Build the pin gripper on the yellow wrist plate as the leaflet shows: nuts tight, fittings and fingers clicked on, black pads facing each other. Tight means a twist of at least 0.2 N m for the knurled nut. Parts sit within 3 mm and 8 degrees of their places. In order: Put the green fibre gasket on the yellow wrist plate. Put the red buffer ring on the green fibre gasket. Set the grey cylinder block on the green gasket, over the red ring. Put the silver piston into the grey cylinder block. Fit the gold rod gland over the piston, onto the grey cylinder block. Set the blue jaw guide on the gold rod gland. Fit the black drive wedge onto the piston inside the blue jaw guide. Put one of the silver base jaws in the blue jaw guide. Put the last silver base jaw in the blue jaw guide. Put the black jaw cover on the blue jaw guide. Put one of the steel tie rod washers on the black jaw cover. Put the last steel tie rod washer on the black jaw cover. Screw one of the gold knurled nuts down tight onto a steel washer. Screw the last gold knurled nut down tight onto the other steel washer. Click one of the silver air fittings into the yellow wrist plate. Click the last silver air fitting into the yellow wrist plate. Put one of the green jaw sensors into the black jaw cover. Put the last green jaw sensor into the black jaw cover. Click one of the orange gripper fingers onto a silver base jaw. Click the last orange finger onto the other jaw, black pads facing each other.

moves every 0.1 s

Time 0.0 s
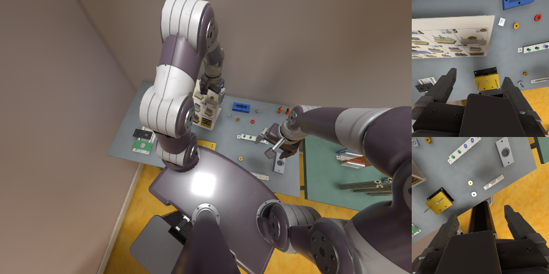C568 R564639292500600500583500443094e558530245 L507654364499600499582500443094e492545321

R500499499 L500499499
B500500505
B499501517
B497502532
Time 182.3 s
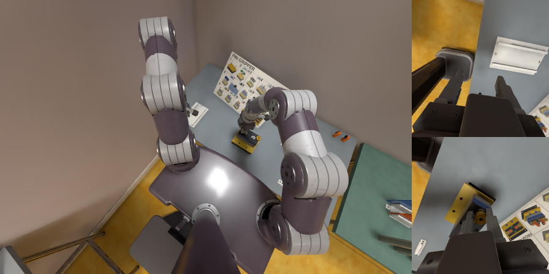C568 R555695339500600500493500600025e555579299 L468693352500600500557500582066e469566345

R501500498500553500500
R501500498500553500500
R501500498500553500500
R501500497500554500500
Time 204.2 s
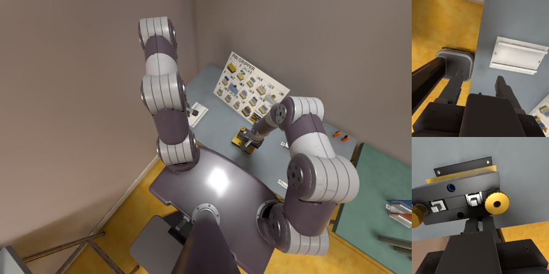C568 R563707318500600500582500443013e561583297 L467693352500600500557500582066e469566345

R500499499
hold
hold
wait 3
R501499498
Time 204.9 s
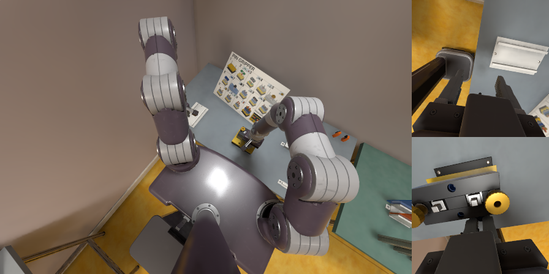C568 R563707318500600500582500443013e561583297 L468693352500600500557500582066e469566345

hold
hold
hold
R500502499
R500504499
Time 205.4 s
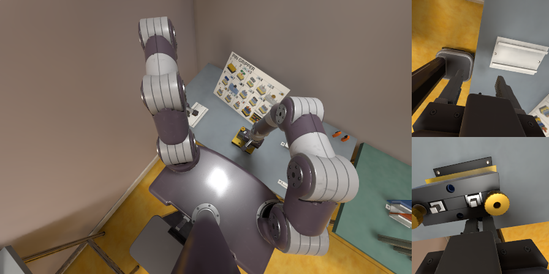C568 R564708318500600500582500443013e561583297 L468693352500600500557500582066e469566345

R500505498
R500507498
R500507499
R501506499
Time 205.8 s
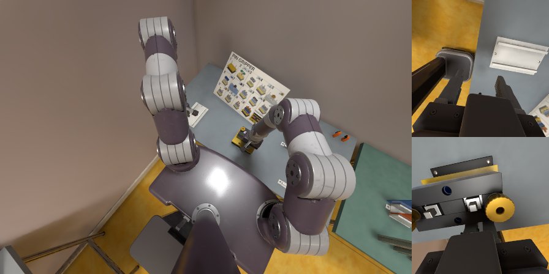C568 R563711318500600500582500443013e561586297 L468693352500600500557500582066e469566345

R501504499
R500501499
hold
hold
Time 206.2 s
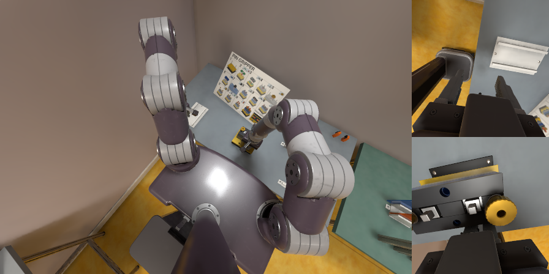C568 R564712318500600500582500443013e561587298 L468693352500600500557500582066e469566345

R500506499
R500511499
R500511499
hold
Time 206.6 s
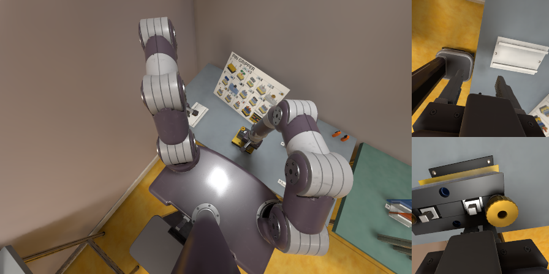C568 R564713319501600500583500443013e561588299 L468693353500600500557500582066e469566346

hold
R501505499
R501500499
hold
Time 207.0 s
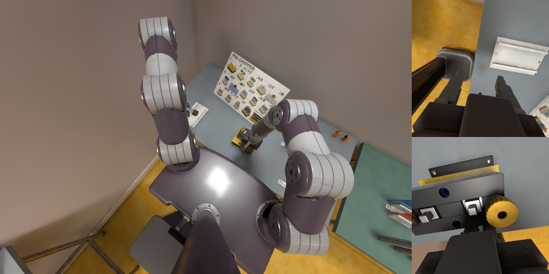C568 R564712318500600500582500443013e561587298 L468693352500600500557500583066e469566345

R500499499
hold
hold
R500498499
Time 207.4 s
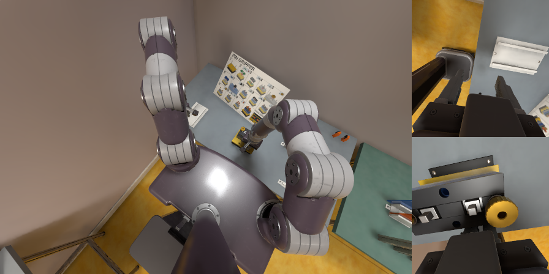C568 R563713318500600500582500443013e561587298 L467693352500600500557500582066e469566345

R500497499
hold
hold
R500498499
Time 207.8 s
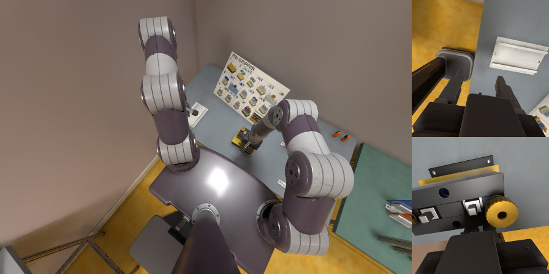C568 R563713318500600500582500443013e561587298 L467693352500600500557500582066e469566345

R500499499500500500510
hold
hold
R501500498
